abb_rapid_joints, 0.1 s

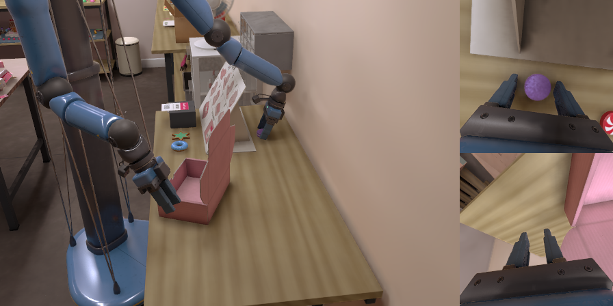R joints 2 1 90 14 -65 -28, 546 -187 891, 46 20 -87, -39 92 0, 30. L joints 41 32 27 -3 -80 2, 372 486 783, -30 -20 -93, -66 75 6, 69. Torso joints 810. Base. Camera 1249 -804 1569, -55 67 -50, 78 63 -1
T_ROB_R: MoveAbsJ [2.4,1.3,90.4,13.8,-64.8,-28.2], vmax, fine, tool0;
T_ROB_R: g_MoveTo 29.6;
T_ROB_L: MoveAbsJ [41.1,32.0,27.3,-2.9,-80.2,2.2], vmax, fine, tool0;
T_ROB_L: g_MoveTo 69.4;
Set_torso [809.6];
Set_base [0.0,0.0,0.0];

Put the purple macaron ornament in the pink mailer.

T_ROB_R: MoveAbsJ [2.5,1.4,90.2,13.9,-64.8,-28.3], vmax, fine, tool0;
T_ROB_L: MoveAbsJ [42.6,31.6,27.6,-0.7,-78.9,-0.6], vmax, fine, tool0;
T_ROB_L: g_MoveTo 66.4;
Set_base [0.0,0.2,0.0];
